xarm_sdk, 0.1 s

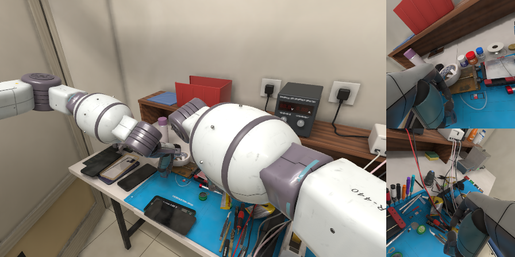R 646 -311 120, -4 11 -99, 30 -95 -11, 3, tips 24 41 133, 27 74 135, 8 55 83. L 708 -39 39, 2 1 -100, -91 -41 -2, 0, tips 24 -45 133, 27 -70 136, 9 -55 82. Camera 241 -473 560, 74 49 -47, 54 -84 -2
right.set_servo_cartesian([646.0, -310.6, 119.9, -173.6, 0.1, 17.5])
right.set_gripper_position(19)
right.move_thumb(24.1, 41.0, 132.9)
right.move_index(26.7, 73.5, 135.2)
right.move_middle(8.5, 54.7, 83.2)
left.set_servo_cartesian([707.6, -38.5, 38.7, -178.8, 0.1, -65.8])
left.set_gripper_position(0)
left.move_thumb(23.9, -44.8, 133.1)
left.move_index(27.1, -69.8, 135.5)
left.move_middle(8.6, -54.8, 81.7)

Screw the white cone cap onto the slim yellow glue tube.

right.set_servo_cartesian([649.8, -301.4, 144.2, -168.5, -2.0, 23.4])
right.set_gripper_position(0)
right.move_thumb(24.3, 42.2, 132.2)
right.move_index(26.7, 71.0, 134.2)
right.move_middle(8.5, 54.3, 83.3)
left.set_servo_cartesian([707.9, -40.6, 79.9, -172.1, 2.0, -70.2])
left.move_thumb(24.2, -47.8, 131.9)
left.move_index(27.1, -67.4, 134.1)
left.move_middle(8.6, -54.8, 81.6)
